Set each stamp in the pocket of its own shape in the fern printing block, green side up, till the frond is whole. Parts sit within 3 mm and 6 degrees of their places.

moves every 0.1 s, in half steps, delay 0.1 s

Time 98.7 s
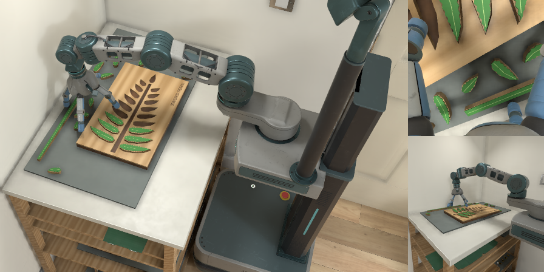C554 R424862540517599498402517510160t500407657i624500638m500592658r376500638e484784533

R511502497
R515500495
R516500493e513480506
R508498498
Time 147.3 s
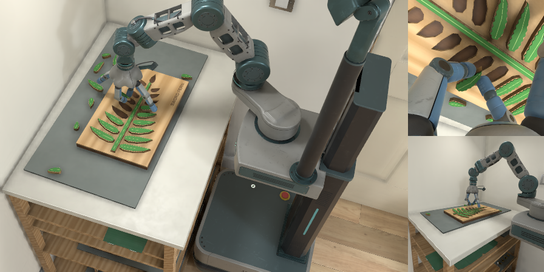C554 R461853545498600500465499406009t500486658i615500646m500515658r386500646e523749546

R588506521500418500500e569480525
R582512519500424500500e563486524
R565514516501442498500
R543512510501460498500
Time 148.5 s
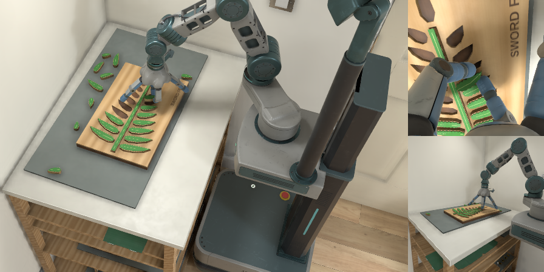C554 R480858550498600499527500404009t500486658i615500646m500515658r386500646e536746551

R502516501
R502510501
R500508500
hold
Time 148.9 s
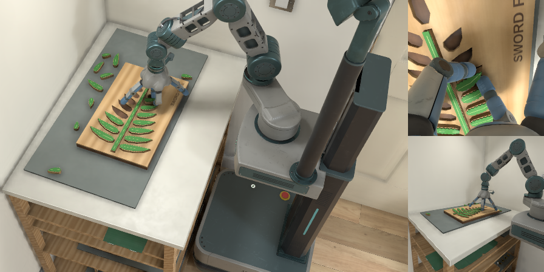C554 R481861550498600499527500404009t500486658i615500646m500514658r386500646e535746551

Rt500503499i499500500m500495498r501500500
R499504502t500501500i499500500m500499500r501500500
Rt500499500i501500500m500501500r499500500
Rt500496500i501500500m500504500r499500500
Rt500495500m500504500
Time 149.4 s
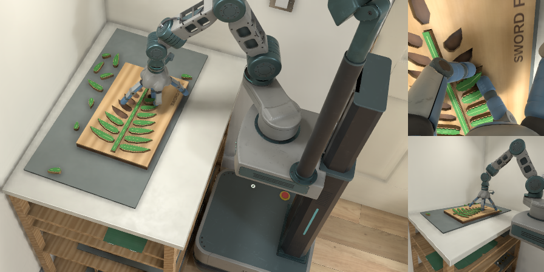C554 R480861550497600499527500404010t500486658i615500646m500515658r385500646e535746551

Rt500496500m500504500
Rm500504501
Rt500497501m500504501
Rm500504501
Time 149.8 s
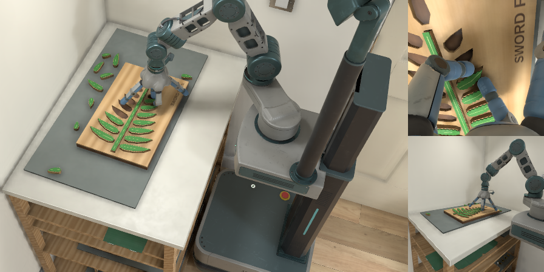C554 R480861550497600499527500404015t500483657i615500646m500517657r385500646e535747551

Rt500497501
Rm500504502
Rt500497502m500504502
Rt500497502
R500500500t500497500i503500498m500507502r497500498
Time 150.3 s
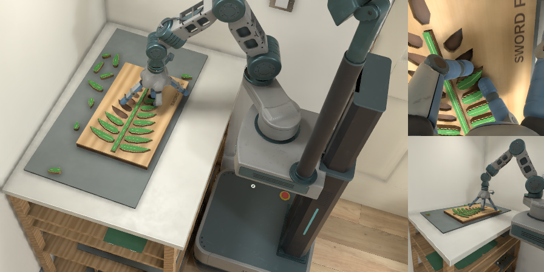C554 R480861550497600499527500404019t500481658i615500646m500518657r385500646e535746551

R500490500t500499499i506500495r494500495
R499478502500502500500t500497499i507500494m500510501r493500494
R488472509501516498500t500485499i506500495m500517499r494500495
R474474519502532497500t500478500i504500496m500524499r496500496
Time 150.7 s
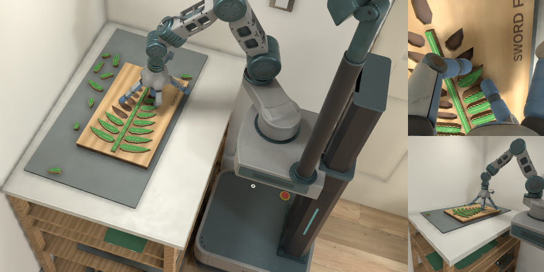C554 R480859550497600499526500404028t500478658i620500642m500525659r380500642e536746551

R459480533504554493500t500468500m500531499
R448484543505572491500t500466500m500535499
R442488546505580491500t500462499i501500499m500537499r499500499
R440490548507580492500t500466499m500530500
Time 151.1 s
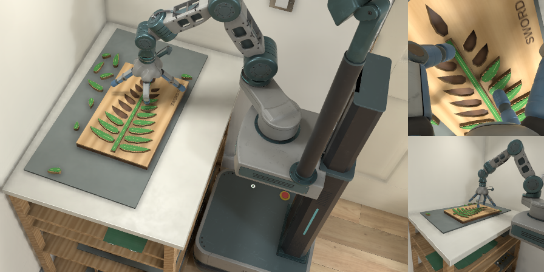C554 R473854557502600502489502401096t500443658i623500639m500558658r377500639e530747552

R439492550509580494500m500520500
R440494548511580493500t500489499m500513499
R442498546513576494500
R446502542512570496500t500499500
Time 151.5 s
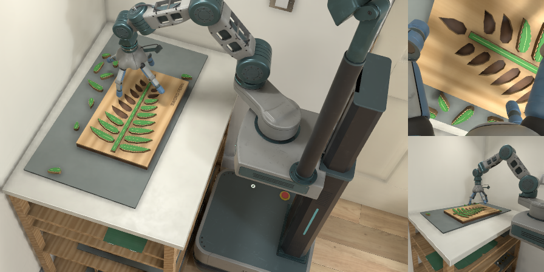C554 R460852567510599504435509424160t500409657i624500638m500589658r376500638e517754553

R459508533511556497500
R472510523508538498500
R487506511504518500500
R496502502
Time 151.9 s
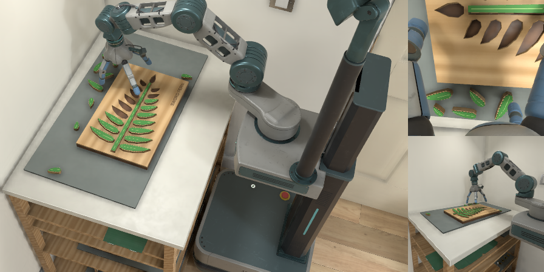C554 R451853575515599506411516458160t500407657i624500638m500593657r376500638e506762553

hold
hold
R505512515
R508524529
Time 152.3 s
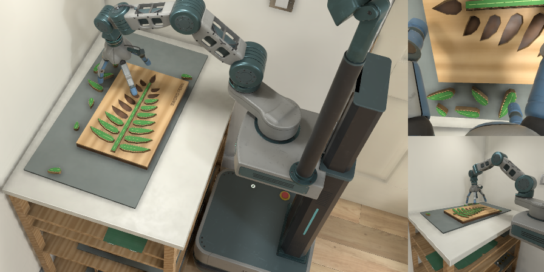C554 R451854575515599506410516460160t500408657i624500638m500593657r376500638e505763553

R509534524
R502538508
R500534500e494516506
R499524497e495514504
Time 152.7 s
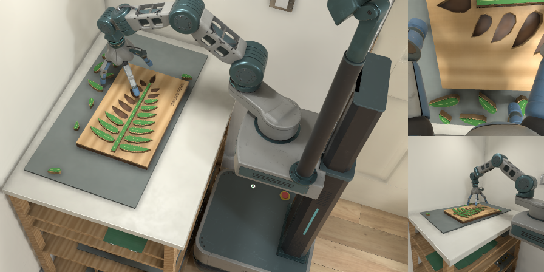C554 R452860579515599506410516460160t500408657i624500638m500593657r376500638e504765556

R495512492e496510500
R490504485
R486500477
R482498472
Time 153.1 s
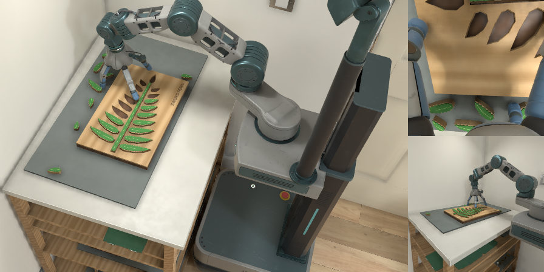C554 R451863577515599506410516460160t500408657i624500638m500593657r376500638e503768555

R481500470
R481500470
R483500474
R485500479
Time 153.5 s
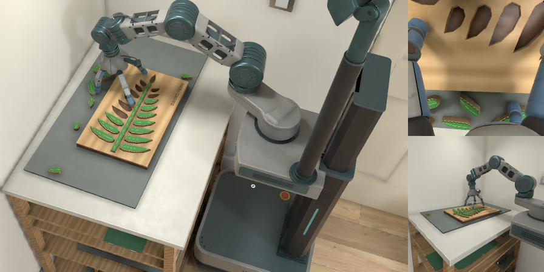C554 R447863571515599506410516460160t500408657i624500638m500593657r376500638e501769552

R492498490
R500494500
R502484504
R502472501
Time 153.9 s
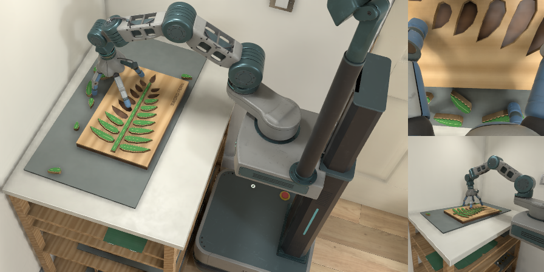C554 R445863569515599506410516460160t500408657i624500638m500593657r376500638e500769550

R500462500
R497460501t500507500m500493500
R485470502501508503500t500513500m500487500
R467486501500518507500t500512500m500488500
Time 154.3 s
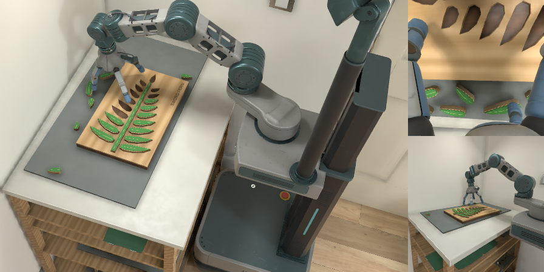C554 R445856569515599506410516460160t500410657i624500638m500591657r376500638e501766550

R445500502500530512500t500512500m500488500
R430504504498538515500t500512500m500488500
R424506506495540516500t500512500m500488500
R429506506496536514500t500512500m500488500
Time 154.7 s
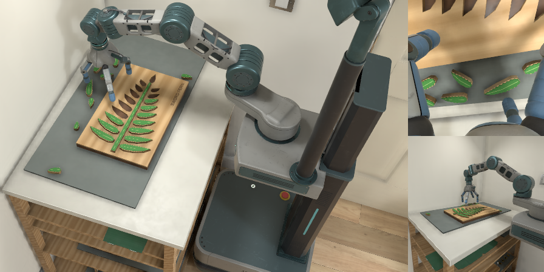C554 R435854569508600504403509479129t500427657i624500638m500575658r376500638e497771550

R443508505497528512500t500512500m500488500
R460508504497518510500t500512500m500488500
R481504505499508506500t500512500m500488500
Rt500512500m500488500
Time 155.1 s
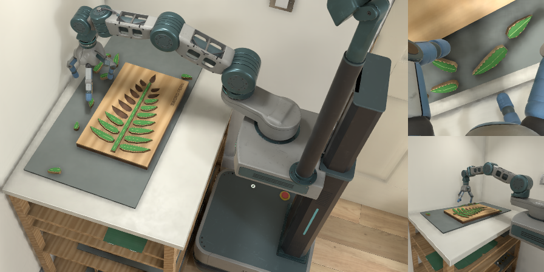C554 R422856570501600500400501501095t500445657i624500638m500559658r376500638e490781551

R498500499t500512500m500488500
R500500500500500500500t500512500m500488500
Rt500512500m500488500
Rt500512500m500487500
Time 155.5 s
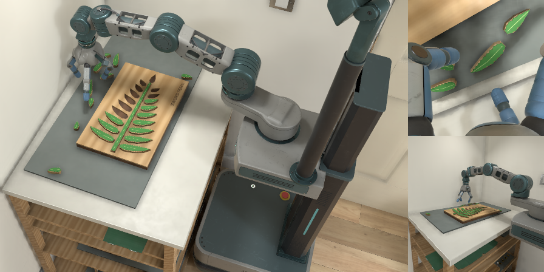C554 R421856570500600500400500501069t500458658i624500638m500546658r376500638e490781551

Rt500512500m500487500
Rt500511500m500487500
Rt500505500m500488500
Rt500504500m500494500
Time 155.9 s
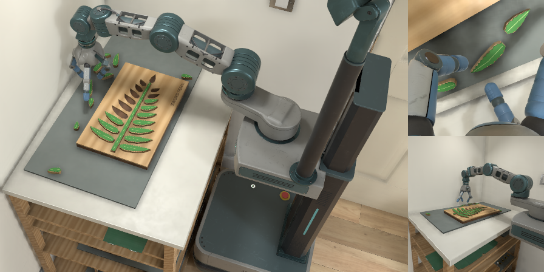C554 R421856570500600500400500501038t500474658i624500638m500531658r376500638e490781551

Rt500502499m500498499
R498502499t500506498i499500501m500493497r501500501
R489518495500498500500t500501500i500500499m500498500r500500499
R481536493t500499501
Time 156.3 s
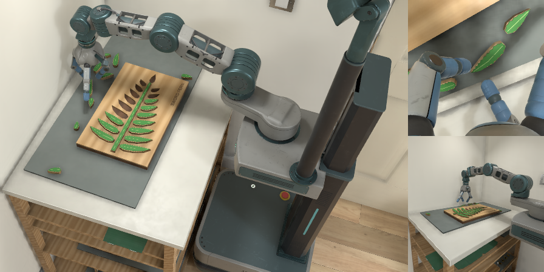C554 R421856570500600500400500501026t500478657i624500638m500523657r376500638e490782551

R485544493500498500500i501500499r499500499
R494542499
R499530502
R500518500
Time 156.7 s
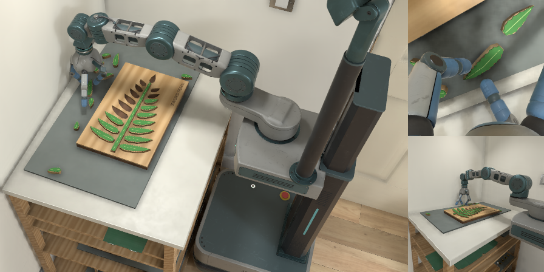C554 R419864569500600500400500500026t500478658i624500638m500523658r376500638e487789550

R500508500
R500502500
hold
Rt500505500m500495500
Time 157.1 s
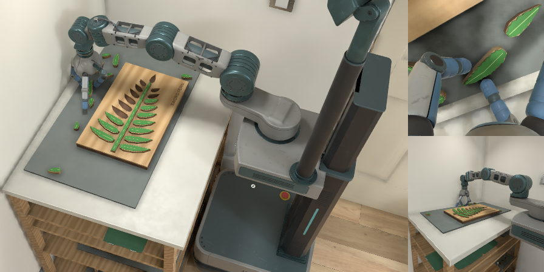C554 R419867570500600500400500500026t500478658i624500638m500523658r376500638e487790550

hold
Rt500506500m500494500
Rt500506500m500494500
Rt500506500m500494500
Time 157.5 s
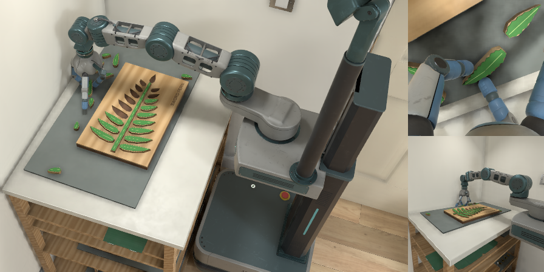C554 R419867569500600500400500500017t500483658i624500638m500518658r376500638e487790550

Rt500502498i499500501m500497498r501500501
R500500500t500503497i495500505m500494496r505500504
R500492500i493500506r507500506
R500480500m500495497r507500506
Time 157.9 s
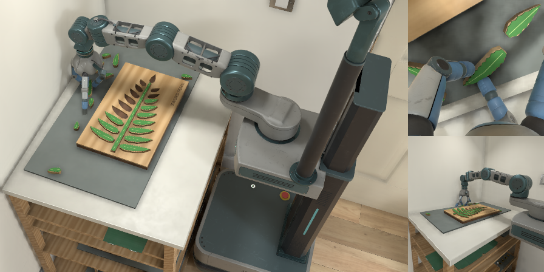C554 R419867570500600500400500500013t500484657i623500639m500517658r377500639e487790550

R500466500i496500503r506500505
R500458500i495500504r506500505
R500456500i495500504r504500503
R502464501
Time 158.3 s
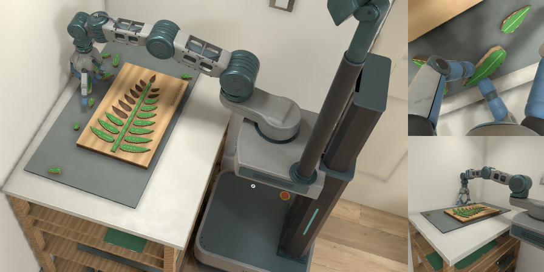C554 R419861569500600500400500500013t500484657i616500645m500516657r385500646e488787550

R502478501i499500501r499500499
Rr500500499
Ri501500499r501500501
Ri503500498r502500501
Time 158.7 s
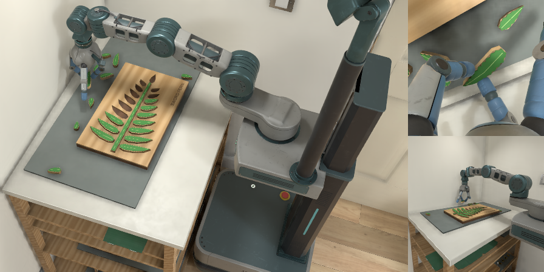C554 R419855570500600500400500500013t500484657i613500647m500516657r387500647e488785549

R502500497500498500500
R512496484500488500500i500500499e516476505
R529490468498474499500i501500499e530448504
R548490447497458501500i499500501
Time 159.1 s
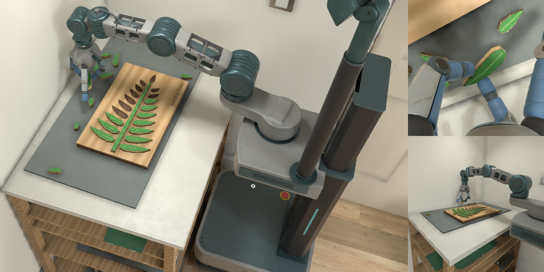C554 R420855568500600500400500496013t500484657i615500646m500516657r389500648e489783550

R563496431497448501500i496500503
R571498421497442498500i497500502
R570500423497440498500i500500499
R566502425496442500500i499500500
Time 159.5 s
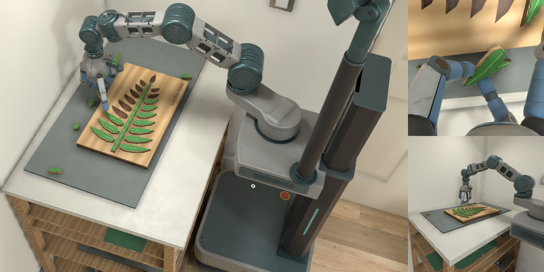C554 R432854555500600499408500461013t500485657i612500648m500516657r389500648e500767548

R563504431496446500500
R549506446497458498500
R532508463497472498500
R516506482498486499500
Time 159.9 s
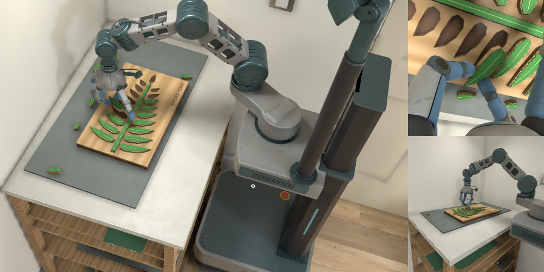C554 R444855540500600497429498429013t500485657i612500647m500516657r389500648e509759544

hold
hold
hold
R500512500499502497500
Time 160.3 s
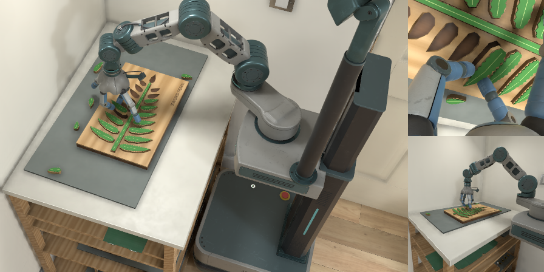C554 R446856538501600497434498425013t500485657i612500647m500516657r389500648e510758543

R500524500498502496500
R497526501
R499516502
R503508499
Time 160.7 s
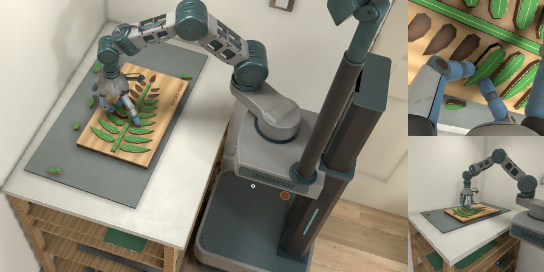C554 R446860538503600495433498426013t500485657i612500647m500516657r389500648e508760543

R501506498
hold
Rt500502499i499500501m500496498
Rt500501500i500500501m500499500
